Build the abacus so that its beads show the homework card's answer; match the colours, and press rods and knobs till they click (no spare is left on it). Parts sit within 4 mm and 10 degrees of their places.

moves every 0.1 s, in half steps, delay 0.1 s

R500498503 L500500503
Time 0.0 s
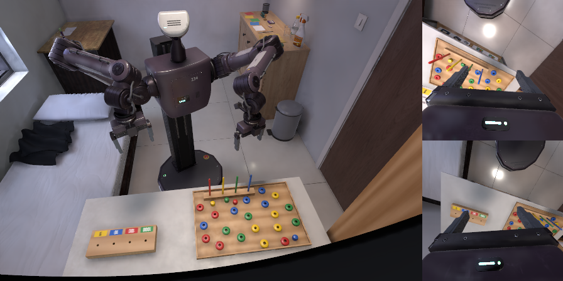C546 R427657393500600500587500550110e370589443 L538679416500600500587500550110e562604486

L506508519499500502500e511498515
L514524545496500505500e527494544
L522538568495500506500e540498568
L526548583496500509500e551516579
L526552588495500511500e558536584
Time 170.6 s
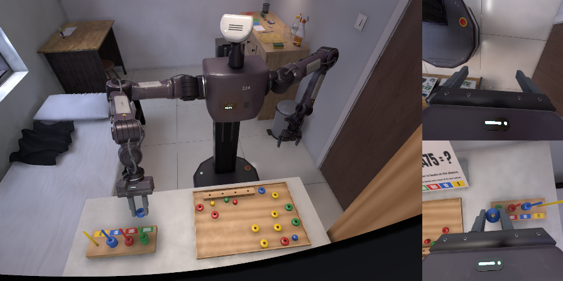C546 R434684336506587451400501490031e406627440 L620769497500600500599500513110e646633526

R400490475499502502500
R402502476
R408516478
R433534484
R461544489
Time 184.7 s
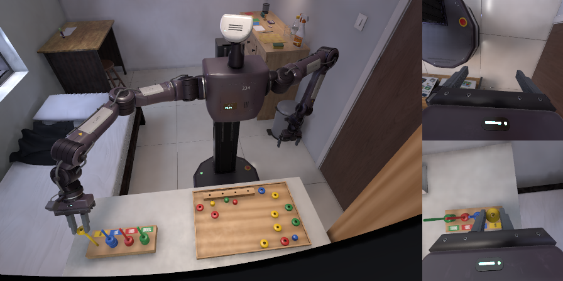C546 R386693326505586450400500491031e410631431 L620769496500600500599500512110e646633526

hold
R500506503
R499516504
R499520504
R500524503
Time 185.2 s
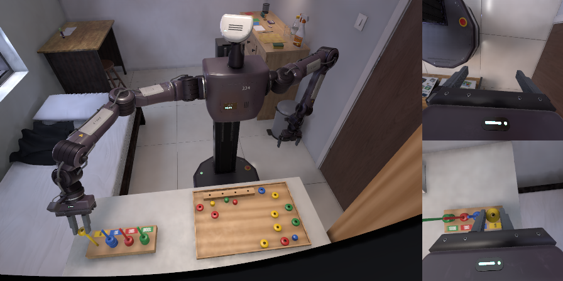C546 R386696326505587450400501491031e410633431 L620769496500600500599500512110e646633526

R502536501
R502548501
R500568503
R500584503
R500586503
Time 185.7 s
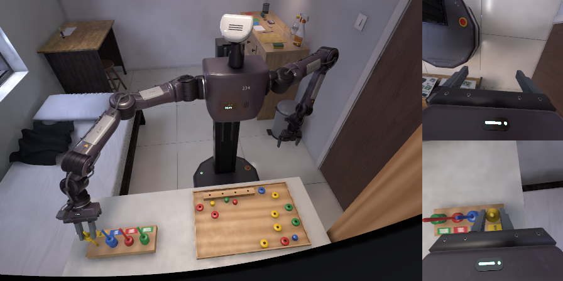C546 R386711326505587450400501491031e409637431 L620769496500600500599500512110e646633526

R500576503
R500556503
R500534503
R502514501
hold
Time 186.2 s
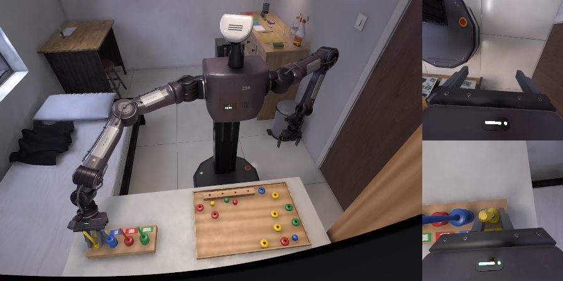C546 R386727326505586450400501491031e410645429 L620769496500600500599500512110e646633526

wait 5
R502496501
hold
hold
hold
R500498503500500500515
R500498503500500500513
hold
hold
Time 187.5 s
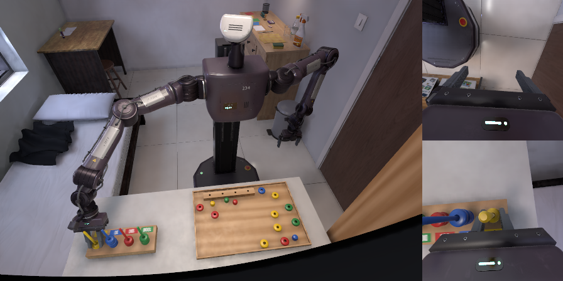C546 R386727326505587450400501491031e410645429 L620769496500600500599500512110e646633526

hold
hold
R502480501
R502452501
R502424504
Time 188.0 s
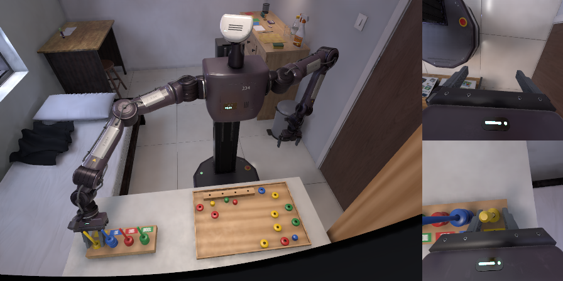C546 R386726326505587450400501491044e410644429 L620769496500600500599500512110e646633526

R502404504e500458507
R500396503
R504394501
R513404502
R532416501
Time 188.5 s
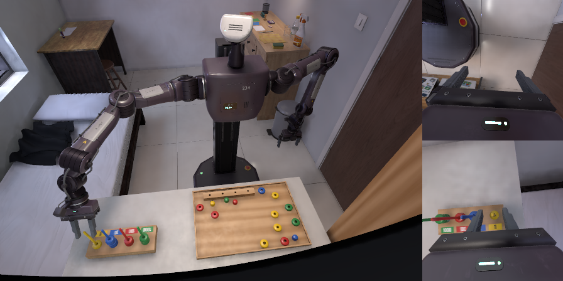C546 R387698326505586450400501491044e409632432 L620769497500600500599500513110e646633526

R558434502
R582456503
R596480503497500500500
R602498502
R602508502e498498506
